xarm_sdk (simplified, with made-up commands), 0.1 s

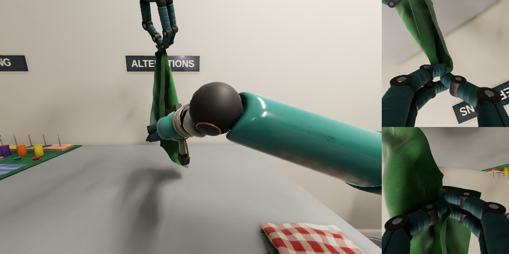R 560 84 925, 79 50 -36, -54 84 0, 0, tips 0 -4 140, 12 7 143, -12 7 143. L 578 80 1169, 68 0 -73, 41 83 38, 0, tips 0 2 142, 12 -6 146, -12 -1 144. Base. Head 0 12. Camera 196 0 1020, 98 0 -20, 0 -100 0
right.set_servo_cartesian([560.2, 84.4, 925.0, -179.8, 69.1, -147.3])
right.set_gripper_position(0)
right.move_thumb(0.0, -4.1, 140.2)
right.move_index(11.5, 6.9, 142.9)
right.move_middle(-11.5, 7.2, 143.3)
left.set_servo_cartesian([577.6, 79.6, 1169.0, 152.5, 34.4, 137.5])
left.set_gripper_position(0)
left.move_thumb(0.0, 1.8, 141.9)
left.move_index(11.5, -5.5, 145.7)
left.move_middle(-11.5, -0.9, 143.6)
base.move(0.0, 0.0, 0.0)
head.move(0.1, 11.5)

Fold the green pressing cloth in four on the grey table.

right.set_servo_cartesian([560.1, 84.3, 925.1, -179.8, 69.1, -147.4])
right.move_thumb(0.0, 8.9, 134.2)
right.move_index(11.5, -3.6, 137.9)
right.move_middle(-11.5, -5.4, 137.8)
left.set_servo_cartesian([577.5, 79.5, 1169.1, 152.5, 34.4, 137.5])
left.move_thumb(0.0, -16.1, 130.7)
left.move_index(11.5, 13.1, 136.3)
left.move_middle(-11.5, 11.6, 137.1)
head.move(0.1, 11.7)
